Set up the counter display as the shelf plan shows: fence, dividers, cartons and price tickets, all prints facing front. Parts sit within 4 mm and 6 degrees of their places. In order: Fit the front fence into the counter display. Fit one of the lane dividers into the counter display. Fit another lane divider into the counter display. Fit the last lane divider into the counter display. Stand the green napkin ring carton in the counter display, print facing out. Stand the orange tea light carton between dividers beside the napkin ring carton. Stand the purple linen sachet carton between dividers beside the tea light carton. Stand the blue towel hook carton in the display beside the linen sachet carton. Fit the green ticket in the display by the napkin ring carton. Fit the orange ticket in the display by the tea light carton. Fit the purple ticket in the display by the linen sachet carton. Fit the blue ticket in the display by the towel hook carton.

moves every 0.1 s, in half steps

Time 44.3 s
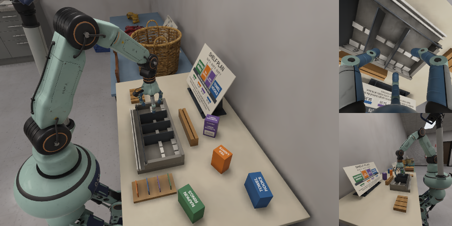C541 R471665456499600497477503597077t500453647i541523647m460523647e428548406

B503493500
B505486500
B508478500
B510473500
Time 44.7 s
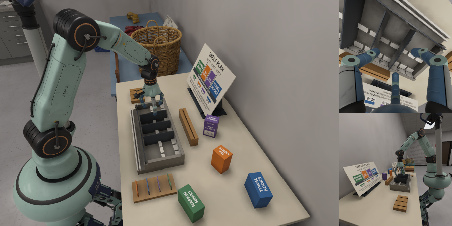C541 R473665451499600496477503597077t500453647i541523647m460523647e431548401

B512469500
B512469500
B510472500
B509476500
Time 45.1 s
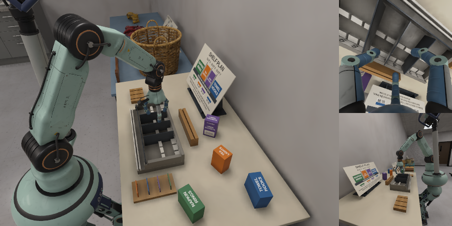C541 R479665437499600497477503597077t500453647i541523647m460523647e437548388

B507482500
B504489500
hold
hold
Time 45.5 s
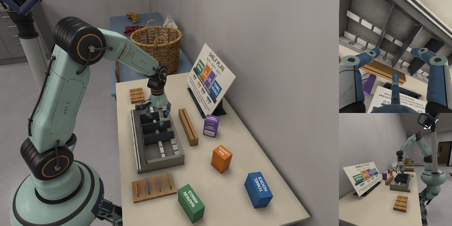C541 R482665432499600497477503597077t500453647i541523647m460523647e439548382

hold
hold
hold
hold
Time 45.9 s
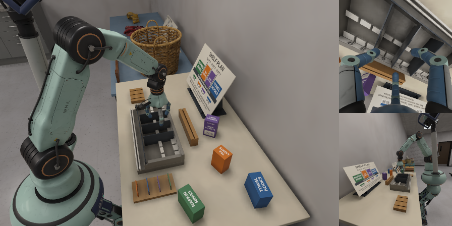C541 R481665432499600497477503597077t500453647i541523647m460523647e439548383

hold
R505500488
R510498469500498500500
R521496441500496500500
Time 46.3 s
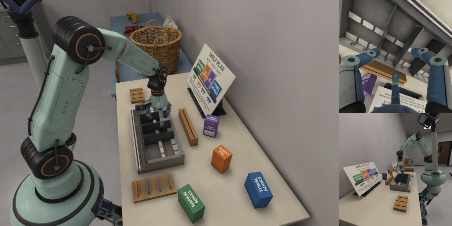C541 R482665429499600497476503597077t500453647i541523647m460523647e439547381

R531496416500494500500
R537494400500492500500
R540494387500490500500
R541494386500490500500
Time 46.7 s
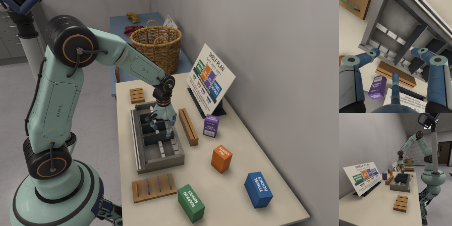C541 R490664408499600498470502595077t500453647i541523647m460523647e439544371

R540494387500488500500
R540494385498488499500
R540494385498488499500
R541492383500486500500
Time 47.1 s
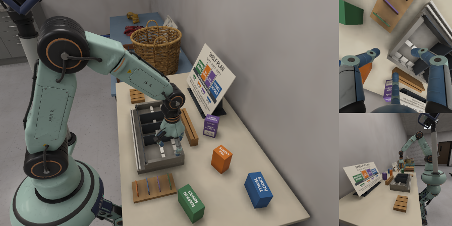C541 R499662384499600499462501592077t500453647i541523647m460523647e439542361

R543494384500486500500
R543494384497488500500
R541494383497488500500
R541494383498488499500
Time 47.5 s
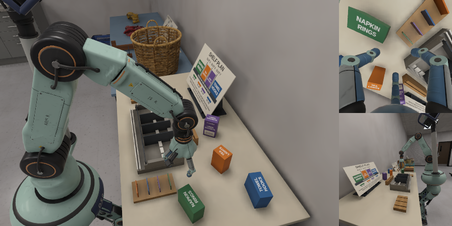C541 R507661359499600500453500588077t500453647i541523647m460523647e442543354

R541496386498490499500
R537506398497494500500
R533518415497494500500
R521536444
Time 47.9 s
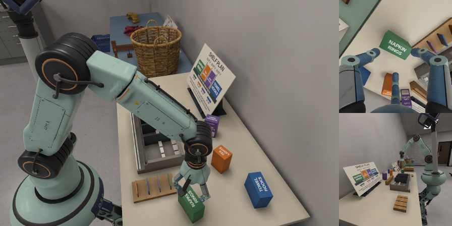C541 R515662337498600500448499585077t500453647i541523647m460523647e448547346

R510548472
R503542490
R501524498
R500512500
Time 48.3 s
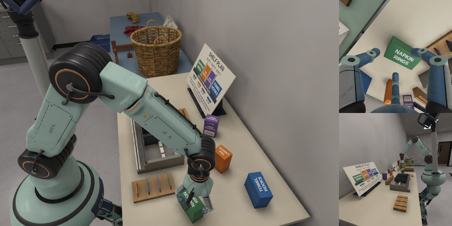C541 R517670333499600499447500585077t500453647i541523647m460523647e453550345

R500506500
hold
hold
hold
R496500505500502500500
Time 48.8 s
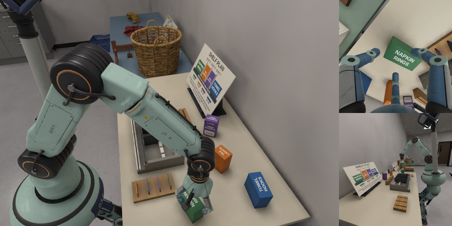C541 R516671333499600499447500585077t500453647i541523647m460523647e454550345

R493500505500504500500
R495500503500504500500
R496500502
hold
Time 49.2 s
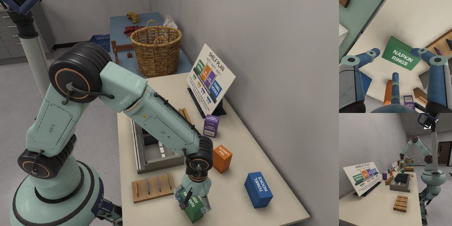C541 R515671334499600499449500586077t500453647i541523647m460523647e453550345

hold
R499510502
R499524502
R500538500
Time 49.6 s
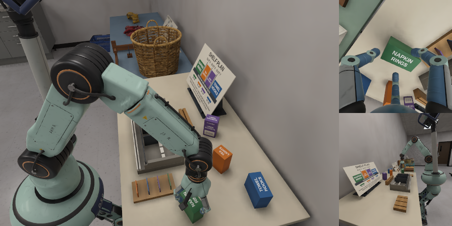C541 R515673334499600499449500586077t500453647i541523647m460523647e454551345

R500544500t500505500i496498500m504497500
R498538499
R500526500t500505500i496498500m504498500
R500516500t500505500i496497500m504498500
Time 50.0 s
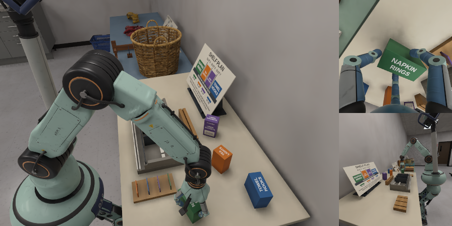C541 R515681334498600499449500586069t500458647i537522647m463521647e459554344

Rt500505500i496497500m504498500
Rt500505500i496497500m504498500
Rt500500499i496498500m504498500
Rt500498500i495498500m504498500
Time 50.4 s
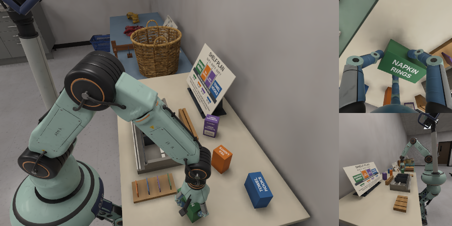C541 R515682334499600499449500586060t500462647i533519647m467519647e459555344

Rt500498500i495498500m505497500
Ri499500500m501500500
Rt500506499i493496498m507496498
Rt500511498i487493496m513493496
Rt500514496i482490493m518490493
